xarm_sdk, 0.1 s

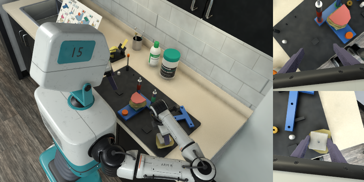R 401 -202 68, 25 -11 -96, -38 -93 1, 60. L 386 218 137, 27 -15 -95, -47 -88 0, 104. Base. Camera -187 -547 1073, 49 49 -73, 76 -64 9
right.set_servo_cartesian([400.7, -202.1, 68.2, 179.6, -15.9, -22.2])
right.set_gripper_position(400)
left.set_servo_cartesian([386.2, 217.6, 137.4, 179.9, -18.1, -28.2])
left.set_gripper_position(691)
base.move(0.0, 0.0, 0.0)

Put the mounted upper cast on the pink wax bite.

right.set_servo_cartesian([402.4, -192.5, 92.2, 178.9, -15.0, -17.0])
right.set_gripper_position(333)
left.set_servo_cartesian([385.8, 217.7, 137.6, 179.9, -18.1, -28.2])
base.move(-0.1, -0.1, 0.0)
